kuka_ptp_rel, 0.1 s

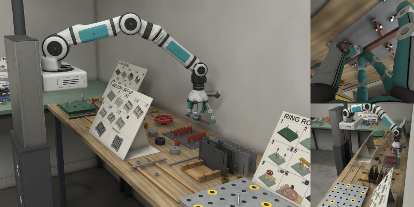R joints 23 66 62 0 52 154, 690 -263 104, 0 0 -100, -100 -6 1, 6, tips 0 -12 145, 91 -30 145, 6 9 146, -7 9 146, -100 -32 140. Torso joints 865. Base. Camera -372 -1609 654, 50 83 -27, 86 -51 1

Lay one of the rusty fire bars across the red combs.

PTP_REL {A1 0.06, A2 1.19, A3 -0.53, A4 0.20, A5 -0.90, A6 -0.01}
GRIP(0.0)
SET_ring({ring_x -1.1, ring_y -1.1, ring_z -1.0})
